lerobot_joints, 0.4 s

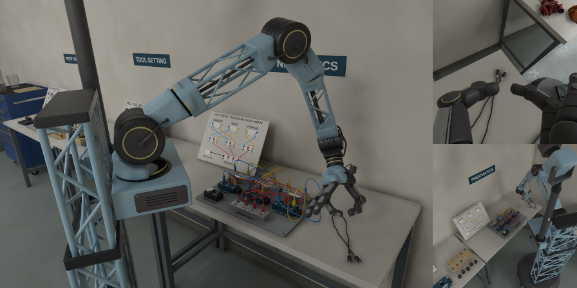R joints 0 59 11 94 -57 64 -126, 704 -85 133, -17 -67 -73, -99 10 13, 20, tips 0 -23 157, 30 125 157, 0 21 160, -30 124 157. Torso joints 661. Camera 58 -880 795, 23 90 -37, 96 -27 -6
{"j1.pos": -0.5, "j2.pos": 59.1, "j3.pos": 10.7, "j4.pos": 94.3, "j5.pos": -56.9, "j6.pos": 63.8, "j7.pos": -126.1, "grip.pos": 13, "thumb_x.pos": 0.0, "thumb_y.pos": -22.7, "thumb_z.pos": 157.5, "index_x.pos": 30.3, "index_y.pos": 124.9, "index_z.pos": 156.6, "middle_x.pos": 0.0, "middle_y.pos": 20.7, "middle_z.pos": 159.8, "ring_x.pos": -30.3, "ring_y.pos": 124.5, "ring_z.pos": 156.7, "t1.pos": 660.9}

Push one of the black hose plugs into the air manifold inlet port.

{"j1.pos": -0.6, "j2.pos": 65.1, "j3.pos": 8.9, "j4.pos": 90.9, "j5.pos": -59.0, "j6.pos": 61.0, "j7.pos": -125.4, "grip.pos": 13, "thumb_x.pos": 0.0, "thumb_y.pos": -22.4, "thumb_z.pos": 158.0, "index_x.pos": 30.3, "index_y.pos": 124.4, "index_z.pos": 157.1, "middle_x.pos": 0.0, "middle_y.pos": 20.8, "middle_z.pos": 159.8, "ring_x.pos": -30.3, "ring_y.pos": 125.1, "ring_z.pos": 156.5, "t1.pos": 661.3}
